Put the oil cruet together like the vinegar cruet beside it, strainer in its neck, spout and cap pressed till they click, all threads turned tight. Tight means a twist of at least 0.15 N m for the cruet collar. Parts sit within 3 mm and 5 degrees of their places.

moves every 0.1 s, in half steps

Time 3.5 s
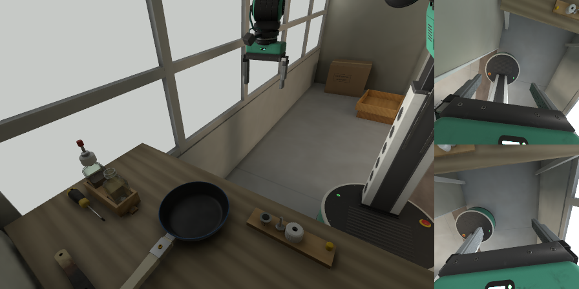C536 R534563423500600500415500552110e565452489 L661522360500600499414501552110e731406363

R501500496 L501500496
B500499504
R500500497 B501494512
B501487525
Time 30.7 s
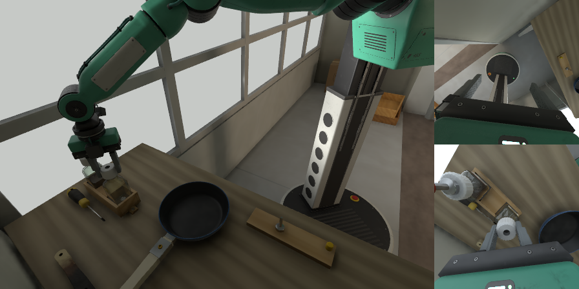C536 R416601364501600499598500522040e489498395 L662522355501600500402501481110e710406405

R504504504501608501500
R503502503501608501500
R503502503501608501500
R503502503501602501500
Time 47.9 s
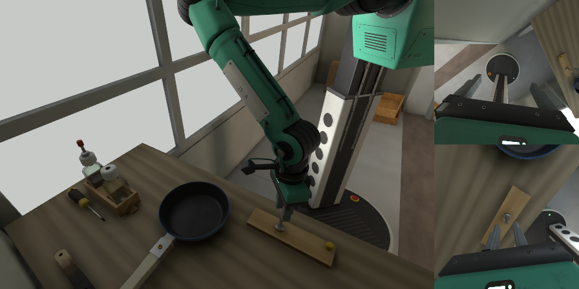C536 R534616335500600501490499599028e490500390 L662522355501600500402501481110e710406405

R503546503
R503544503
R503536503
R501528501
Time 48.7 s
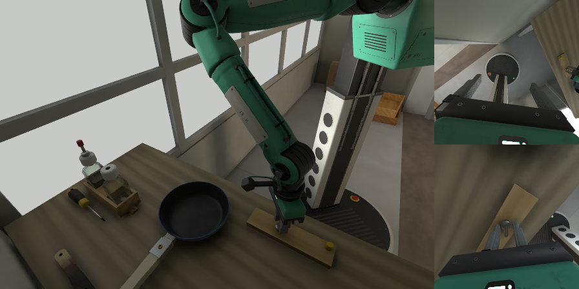C536 R534627335500600501490499600028e491511389 L662522355501600500402501481110e710406406

R501498501499500501472
hold
hold
hold
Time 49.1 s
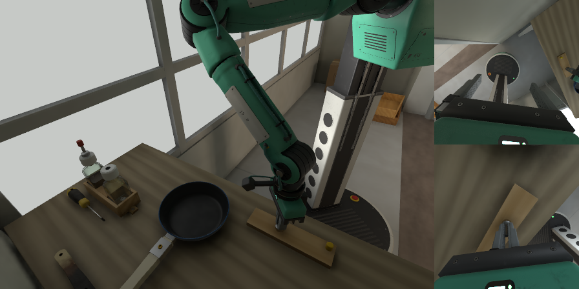C536 R534627335500600500490500600007e491511389 L662522355501600500402501481110e710406405

R501494501
R501474501
R499450501
R494424503
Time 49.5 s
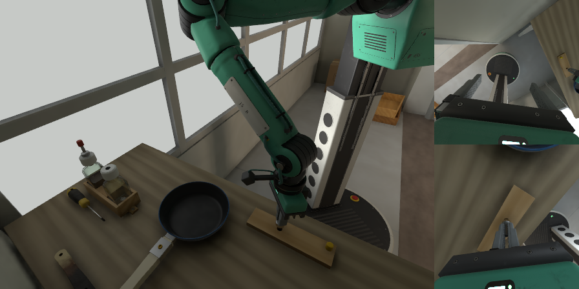C536 R533621335499600500490500600007e490506389 L662522355501600500402501481110e710406405

R487406504
R460410511
R433424518
R415436522
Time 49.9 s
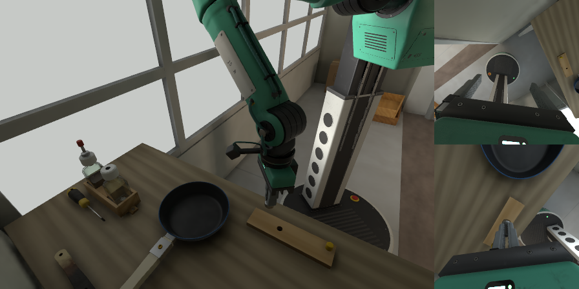C536 R523604338500600500490500599007e491484392 L662522355501600500402501481110e710406405

R409440522
R408442523
R408446523e515440535
R405450523
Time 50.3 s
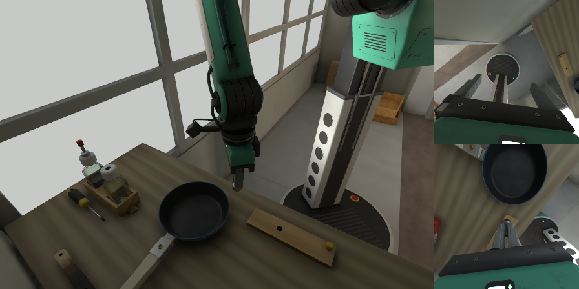C536 R504592342500600500490500600007e496466398 L662522355501600500402501481110e710406405

R404458525
R399462526
R398470527501500501500
R398476527
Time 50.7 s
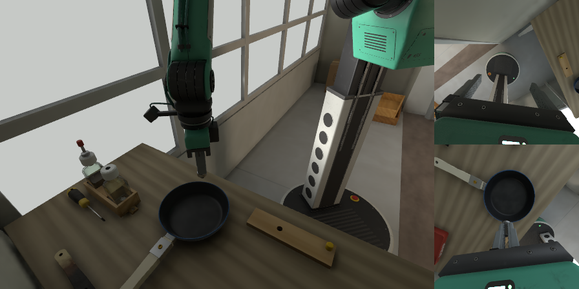C536 R482585347500600500490500600007e497461406 L662522355501600500402501481110e710406405

R398480527
R397486526
R395490527
R395492527
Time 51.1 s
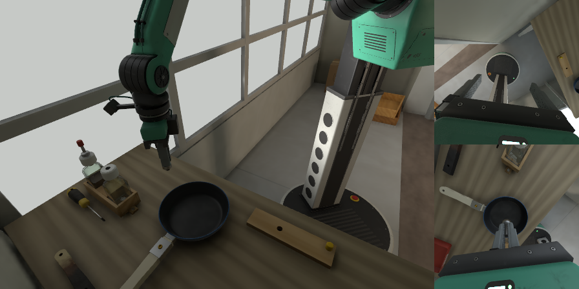C536 R460583353501600500490500600007e495464411 L662522355501600500402501481110e710406405

R397492526
R398492527
R397492529
R397492529
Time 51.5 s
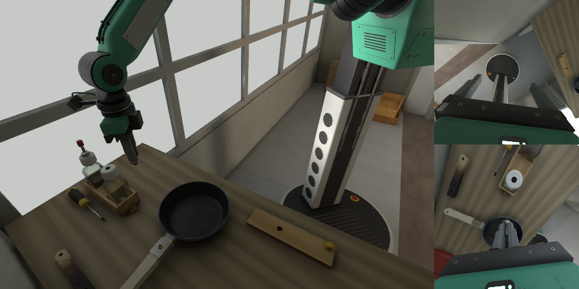C536 R438582358501600500490500600007e492472412 L662522355501600500402501481110e710406405

R398492527501500501500
R401492525
R412494522
R442508515500500503500
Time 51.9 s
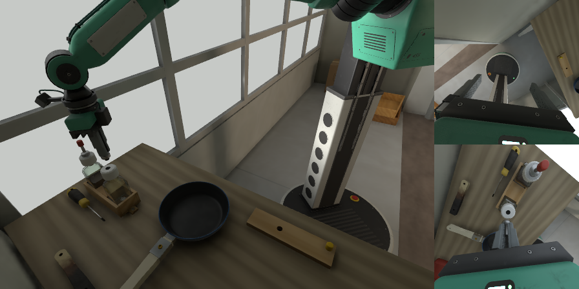C536 R418581363501600500490500600007e490484407 L662522355501600500402501481110e710406405

R473518510
R494514506
hold
R503498503
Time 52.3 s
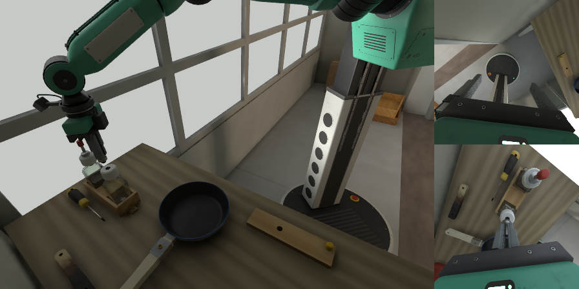C536 R416584363500600500490500600007e489488404 L662522355501600500402501481110e711406405

hold
R501500501
R503508503
R504518504
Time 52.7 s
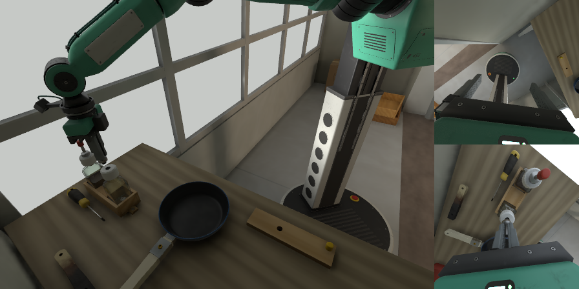C536 R416586363500600500490500600007e489489404 L662522355501600500402501481110e710406405

R506522506
R504518504
R503508503
hold
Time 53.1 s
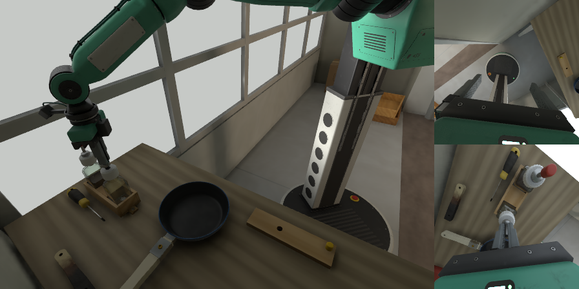C536 R416590364500600500490500600007e489491403 L662522355501600500402501481110e710406405

hold
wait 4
R506496503
hold
R503496503
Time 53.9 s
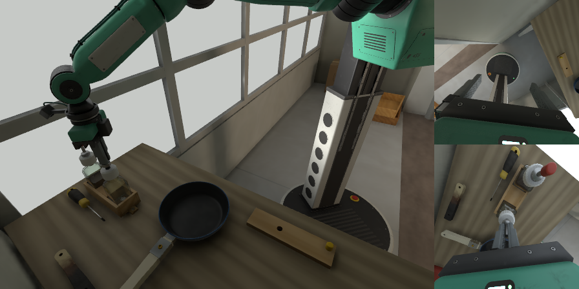C536 R417589364500600500490500600007e489490403 L662522355501600500402501481110e710406405

hold
hold
R500498503
R500500503
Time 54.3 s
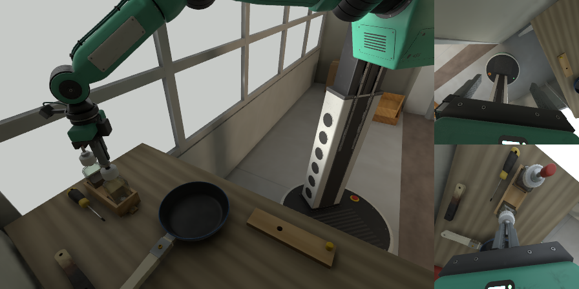C536 R416590364500600500490500600007e489490403 L662522355501600500402501481110e710406405

R501504504
R503508503
R504508501
R503508500
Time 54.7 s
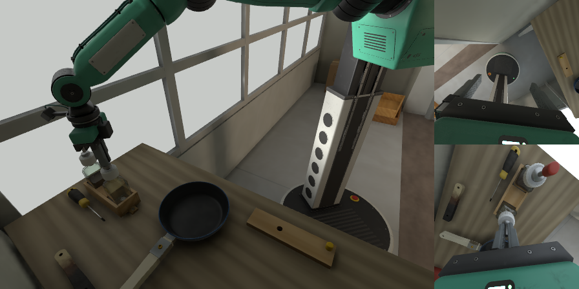C536 R416591364500600500490500600007e489491402 L662522355501600500402501481110e710406405

R501506501
hold
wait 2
R503506503
R503514503
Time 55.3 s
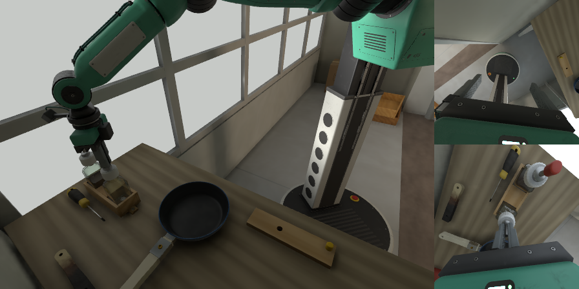C536 R416592364500600500490500600007e489492401 L662522355501600500402501481110e710406405

R503522503
R501528501
R501530501
R501526501
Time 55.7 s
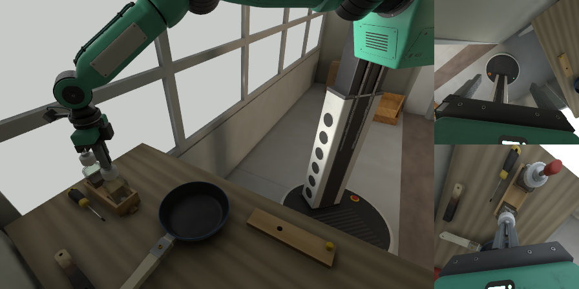C536 R416593364500600499491501600007e489494400 L663522355501600500402500481110e710406405

R501516501
R501506501
R501498501
R503490503
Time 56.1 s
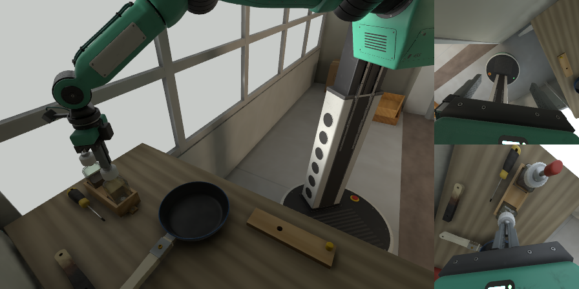C536 R416593364500600499490501600007e489493401 L662522355501600500402501481110e710406405

R503488503
hold
hold
hold
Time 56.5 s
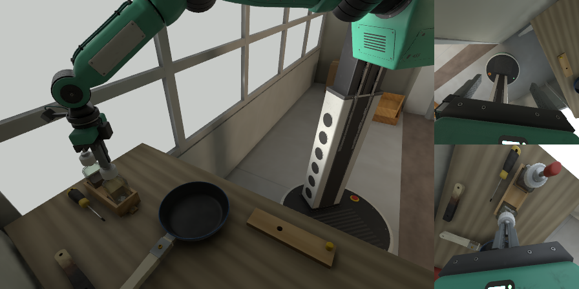C536 R416592364500600500490500600007e489492402 L662522355501600500402501481110e711406406

hold
R501498504
R503504503
R503508503
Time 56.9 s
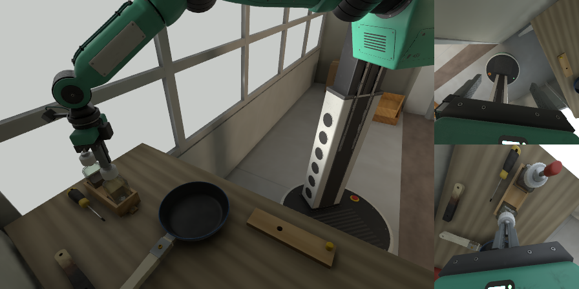C536 R416593364500600500490500600007e489492402 L662522355501600500402501481110e711406406

hold
R503502503
hold
hold
R501502501503500500529
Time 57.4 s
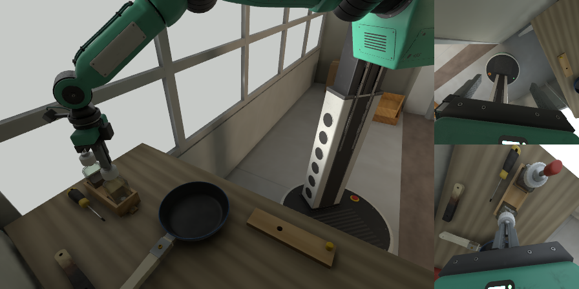C536 R416593364500600499490501600007e489492401 L662522355501600500402501481110e710406405

hold
hold
hold
hold
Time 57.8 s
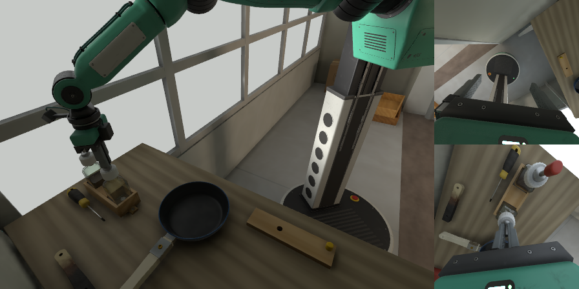C536 R416593364500600500490500600007e489493401 L662522355501600500402501481110e710406405

hold
hold
hold
R503482503
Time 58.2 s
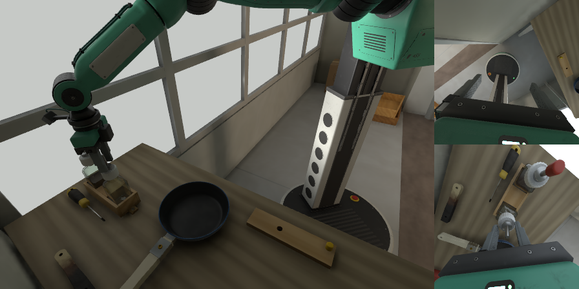C536 R416593364500600501490499600036e489493401 L662522355501600500402501481110e710406405

R503460503
R510438502
R523424497
R545434489
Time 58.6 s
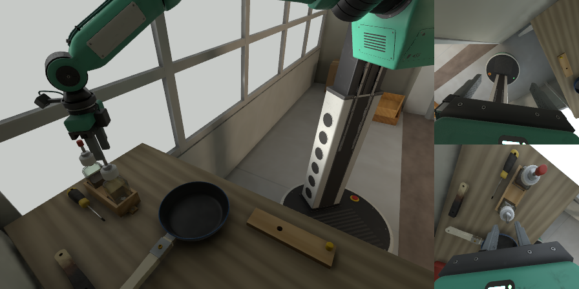C536 R419580363500600501490499600036e489485406 L662522355501600500402501481110e710406406

R578466479
R603494471499500499500
R608504470e514450511
R608504470
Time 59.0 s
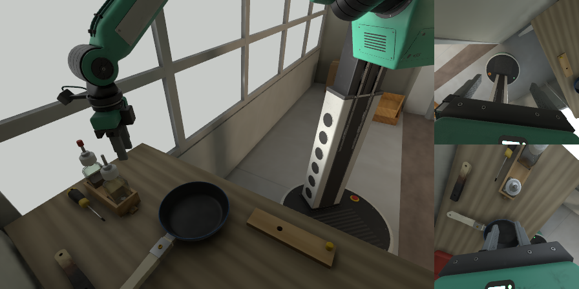C536 R439579357500600501490499600036e492472412 L662522355501600500402501481110e710406405

R608504470
R608504470
R609504471
R609502471499500499500
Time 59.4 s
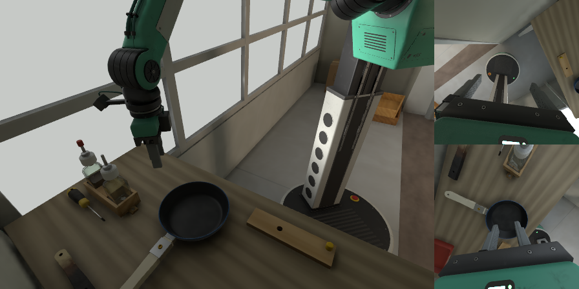C536 R462580350500600501490499600036e495465411 L662522355501600500402501481110e710406405

R608502470
R608504470
R608504470
R608506470499500499500
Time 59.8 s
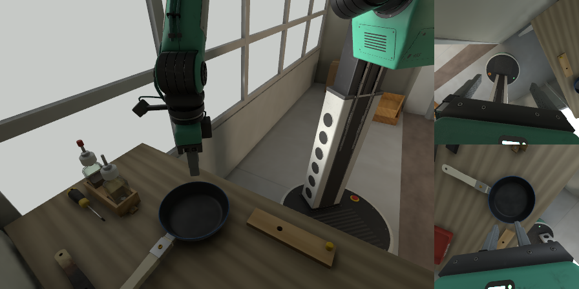C536 R484581343500600501490499600036e497461408 L662522355501600500402501481110e710406405

R608510470
R606516471e499510462
R606522471
R605530473
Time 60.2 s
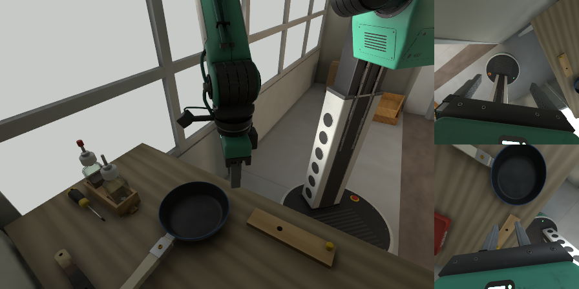C536 R506585336500600501490499600036e497462400 L662522355501600500402501481110e710406405

R602536473
R601542474
R598546474
R595552474
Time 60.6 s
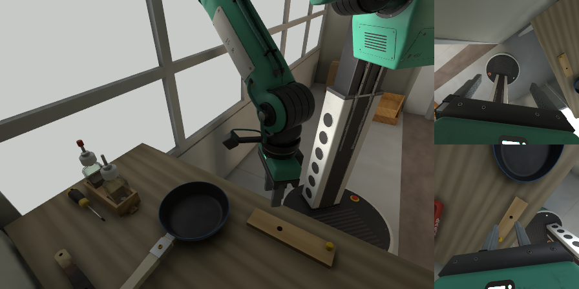C536 R527595330499600501490499600036e493478392 L662522355501600500402501481110e710406406

R594556475
R592560477
R591560475
R589558477
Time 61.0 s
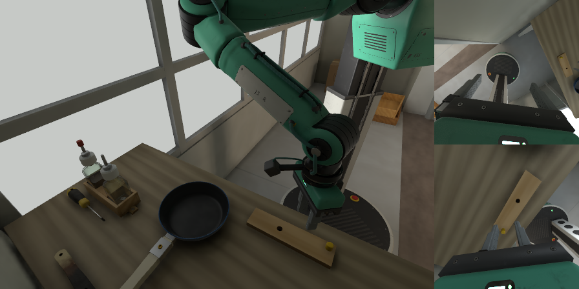C536 R546608324500600501490499600036e491509388 L662522355501600500402501481110e710406406

R585554478
R572546482
R555532488
R533518493
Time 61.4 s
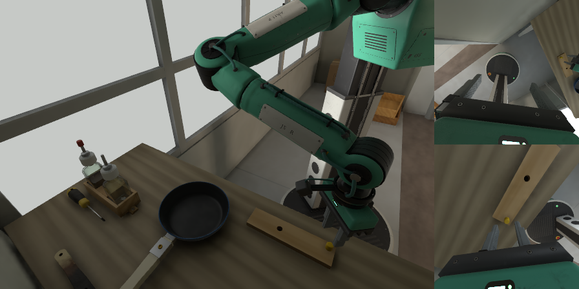C536 R559617320500600501490499600036e497534384 L662522355501600500402501481110e710406406

R513506499
hold
hold
hold
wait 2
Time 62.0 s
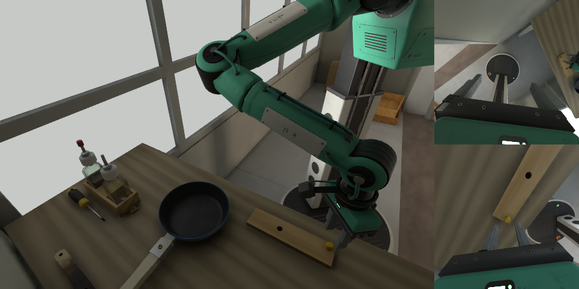C536 R560617320500600501490499599036e498536384 L662522355501600500402501481110e710406406

R500498503
hold
hold
hold
R501518504
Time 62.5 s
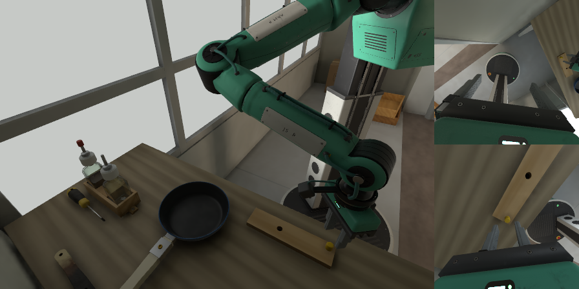C536 R559617320500600500490499599036e498536384 L662522355501600500402501481110e710406406

R503536506
R503542506
R503538503
R501534504
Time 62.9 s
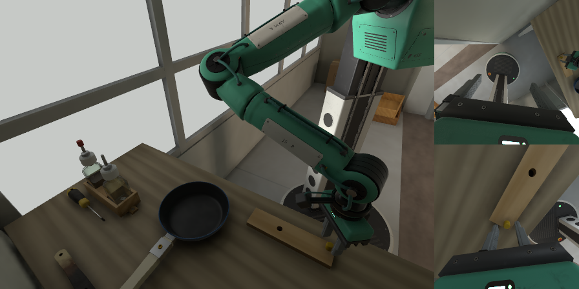C536 R560626320500600501490499600036e500541384 L662522355501600500402501481110e710406406

R501530504
R503516503
R501504501
R501498501
hold
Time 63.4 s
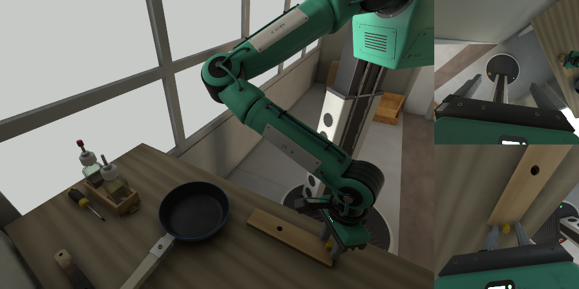C536 R560630320500600501490499600036e501543385 L662522355501600500402501481110e710406406

R501498501500500500464
hold
hold
hold
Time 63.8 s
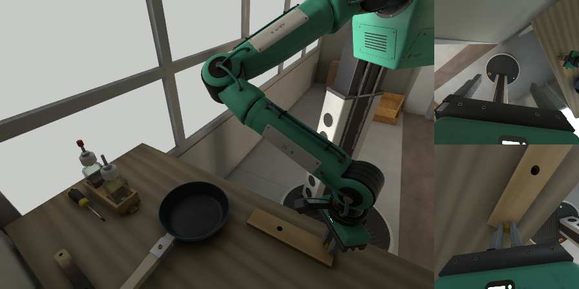C536 R560630320500600501490499600015e501543385 L662522355501600500402501481110e710406406

R503494503
R503472503
R499446501
R491418503
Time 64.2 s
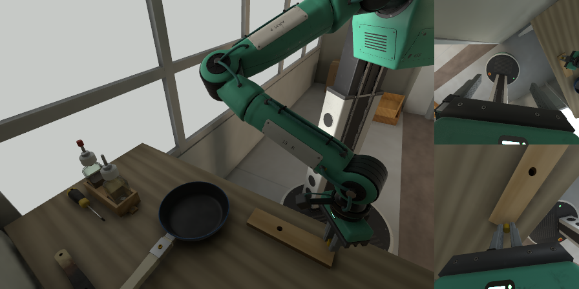C536 R560625320500600500490500599015e500540385 L662522355501600500402501481110e710406406

R482402507
R456406515
R430420523
R413428526
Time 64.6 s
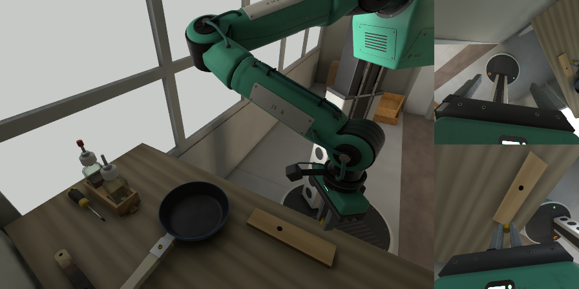C536 R551606323499600500490500599015e492518387 L662522355501600500402501481110e710406405

R409432527
R409430527e501322518
R411432529e515340521
R409434527e522364528
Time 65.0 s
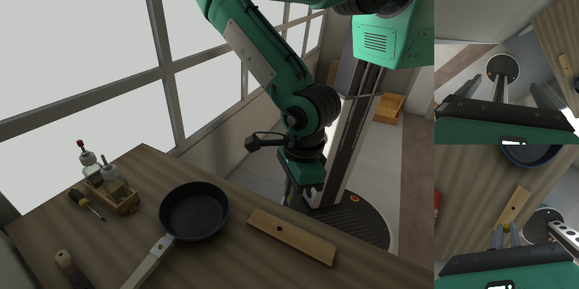C536 R532592329500600500490499599015e492482391 L662522355501600500402501481110e710406406

R405440529e524388536
R402446532
R398452533
R398458533
